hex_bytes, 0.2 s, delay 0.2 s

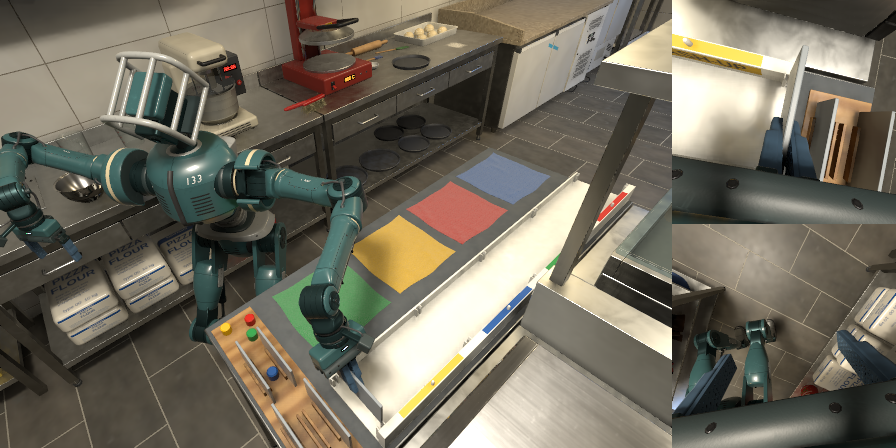R -858 692 745, 0 100 0, -98 0 18, 110. L -27 750 361, 26 91 -33, -78 0 -63, 5. Base. Camera 876, -6 65 75, 100 9 0

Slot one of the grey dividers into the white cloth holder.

80080080080080080000080080280E800800800FF6800800800
